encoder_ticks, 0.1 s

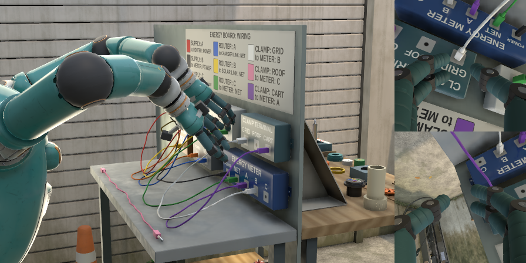R joints 146 96 -113 130 72 -62 3, 526 -281 210, 67 -1 -74, 30 92 26, 25, tips 0 -21 145, 12 21 147, -12 20 147. L joints 136 28 -88 79 77 -75 13, 609 -102 241, 66 -5 -75, -22 94 -26, 24, tips 0 21 145, 12 -20 147, -12 -20 146. Torso joints 423. Base. Camera 27 -1455 510, 34 92 -19, 94 -35 -1
3708,3142,761,3525,2868,1347,2079,25,0,-21,145,12,21,147,-12,20,147,3598,2368,1047,2942,2926,1194,2191,24,0,21,145,12,-20,147,-12,-20,146,423,0,0,2048

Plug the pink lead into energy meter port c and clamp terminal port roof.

3707,3133,763,3530,2859,1333,2109,20,0,-18,144,12,17,146,-12,17,146,3604,2369,1047,2961,2925,1176,2223,23,0,21,145,12,-19,146,-12,-19,146,423,0,0,2048
